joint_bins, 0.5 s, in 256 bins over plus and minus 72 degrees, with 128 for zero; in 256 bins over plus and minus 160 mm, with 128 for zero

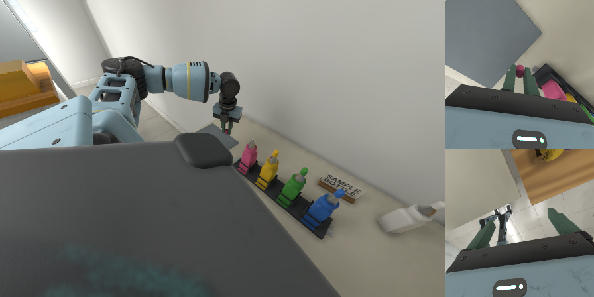R joints 123 80 -86 129 -80 100 -130, 352 -363 251, 0 -1 -100, 0 -100 1, 110. L joints 124 82 -111 102 89 -81 -121, 421 503 128, 0 1 -100, 62 -78 -1, 17. Torso joints 446. Base. Head 58 47. Camera 132 68 560, 36 59 -73, 85 -52 0

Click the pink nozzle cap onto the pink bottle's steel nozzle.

129 128 129 128 129 129 128 255 142 113 134 143 138 114 157 0 125 128 128 128 128 128
